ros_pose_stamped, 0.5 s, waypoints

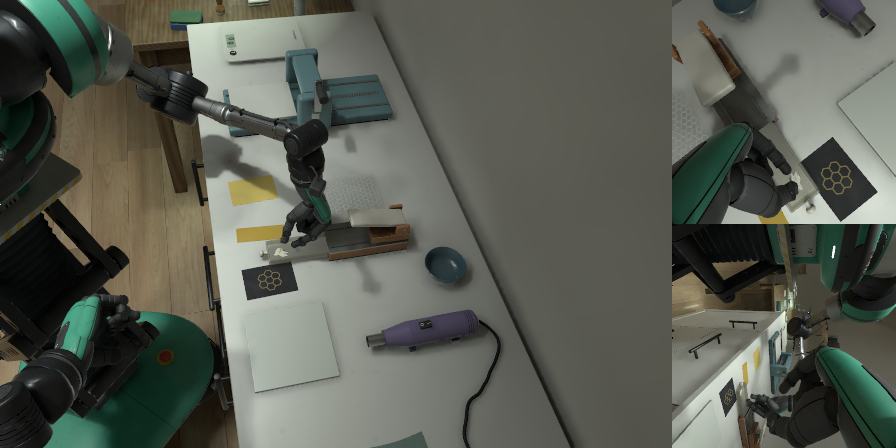R 383 -41 1079, 30 71 -64, -88 46 10, 14, tips 15 26 125, 15 67 125, 6 43 74, -10 40 66, -21 39 60. L 407 304 910, -32 -55 -77, -65 -46 60, 2, tips 15 -35 124, 16 -59 125, 7 -43 74, -10 -40 66, -21 -39 60. Camera 776 -222 1815, -28 54 -80, 85 53 6
right_pose: {position: {x: 0.3829, y: -0.0413, z: 1.0787}, orientation: {x: -0.451, y: 0.785, z: 0.256, w: 0.338}}
right_gripper: {position: 0.0140}
right_thumb: {thumb_x: 0.0153, thumb_y: 0.0263, thumb_z: 0.1245}
right_index: {index_x: 0.0151, index_y: 0.0670, index_z: 0.1251}
right_middle: {middle_x: 0.0064, middle_y: 0.0435, middle_z: 0.0740}
right_ring: {ring_x: -0.0100, ring_y: 0.0402, ring_z: 0.0661}
right_little: {little_x: -0.0212, little_y: 0.0388, little_z: 0.0599}
left_pose: {position: {x: 0.4069, y: 0.3041, z: 0.9100}, orientation: {x: 0.855, y: -0.393, z: -0.030, w: 0.338}}
left_gripper: {position: 0.0017}
left_thumb: {thumb_x: 0.0153, thumb_y: -0.0348, thumb_z: 0.1241}
left_index: {index_x: 0.0156, index_y: -0.0594, index_z: 0.1254}
left_middle: {middle_x: 0.0067, middle_y: -0.0435, middle_z: 0.0740}
left_ring: {ring_x: -0.0098, ring_y: -0.0403, ring_z: 0.0658}
left_little: {little_x: -0.0214, little_y: -0.0392, little_z: 0.0600}

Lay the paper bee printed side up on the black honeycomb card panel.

right_gripper: {position: 0.0137}
right_thumb: {thumb_x: 0.0150, thumb_y: 0.0258, thumb_z: 0.1247}
right_index: {index_x: 0.0148, index_y: 0.0670, index_z: 0.1251}
right_middle: {middle_x: 0.0063, middle_y: 0.0438, middle_z: 0.0737}
right_ring: {ring_x: -0.0100, ring_y: 0.0403, ring_z: 0.0659}
right_little: {little_x: -0.0209, little_y: 0.0387, little_z: 0.0598}
left_pose: {position: {x: 0.4081, y: 0.3044, z: 0.9059}, orientation: {x: 0.856, y: -0.389, z: -0.040, w: 0.338}}
left_gripper: {position: 0.0014}
left_thumb: {thumb_x: 0.0153, thumb_y: -0.0346, thumb_z: 0.1241}
left_index: {index_x: 0.0160, index_y: -0.0596, index_z: 0.1251}
left_middle: {middle_x: 0.0062, middle_y: -0.0425, middle_z: 0.0700}
left_ring: {ring_x: -0.0098, ring_y: -0.0392, ring_z: 0.0627}
left_little: {little_x: -0.0208, little_y: -0.0387, little_z: 0.0575}
